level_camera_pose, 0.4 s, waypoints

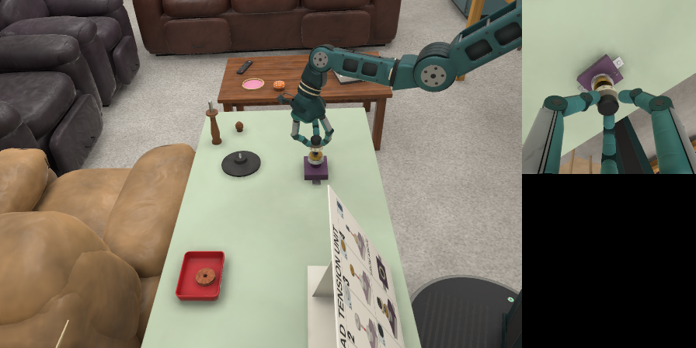R 104 726 996, 20 98 8, 91 -21 35, 32, tips 0 -24 151, 22 12 152, -22 12 153. Base. Camera 844, -5 65 76, 100 7 0
R526681499520598508591479535032t500500500i500500500m500500500 B500500500

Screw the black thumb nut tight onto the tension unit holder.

R526681499505598521522479595032t500501500m501500500
